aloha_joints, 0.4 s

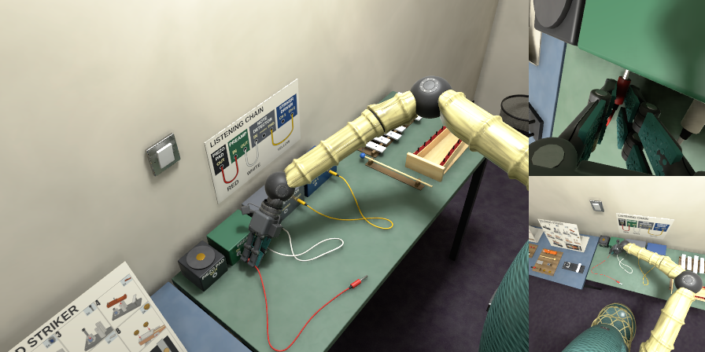R joints 98 21 64 88 -52 -35 45, 801 145 41, 1 63 -78, -1 -78 -63, 13. Torso joints 574. Camera 143 692 1133, 53 -52 -67, -75 -66 -9
[1.717, 0.372, 1.116, 1.534, -0.908, -0.612, 0.779, 0.11, 0.574]

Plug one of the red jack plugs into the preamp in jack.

[1.704, 0.364, 1.128, 1.489, -0.892, -0.633, 0.751, 0.00, 0.574]
